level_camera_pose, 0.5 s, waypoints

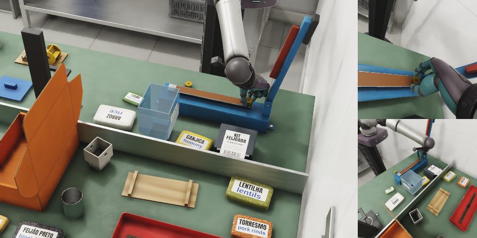R 271 1132 1220, 1 100 2, 66 -2 75, 23, tips 15 27 125, 24 64 126, 7 66 125, -10 41 66, -22 39 60. Base. Camera 2055, 3 71 70, 100 -4 0
R568783555501600502566498575023t500500500i500500500m500500500r500500500l500500500 B500500500

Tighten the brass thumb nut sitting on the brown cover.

R568783555501600502568498573005t501514497i499492498m499494498r500500497l501501498
